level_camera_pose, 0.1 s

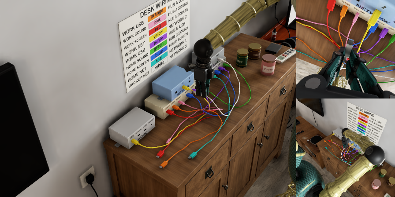R 187 1069 1391, 0 100 -2, 53 1 85, 14. Camera 1211, -4 62 79, 100 6 0
R547767598500600498553501585014

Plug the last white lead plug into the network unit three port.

R550766612501600499560500580000
